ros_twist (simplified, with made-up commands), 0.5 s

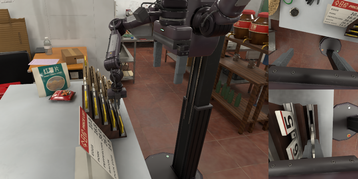R 387 -130 74, 0 0 -100, -99 11 0, 7. L 405 454 547, 0 0 -100, 0 -100 0, 110. Base. Camera 664 895 743, -31 -83 -46, -94 34 3

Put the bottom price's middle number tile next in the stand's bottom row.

right_twist: {linear: {x: 0.000, y: 0.001, z: -0.022}, angular: {x: 0.01, y: -0.01, z: 0.00}}
right_gripper: {position: 0.000}
left_twist: {linear: {x: 0.000, y: 0.000, z: 0.000}, angular: {x: 0.00, y: 0.00, z: 0.00}}
left_gripper: {position: 0.110}
cmd_vel: {linear: {x: 0.000, y: 0.000}, angular: {z: 0.000}}
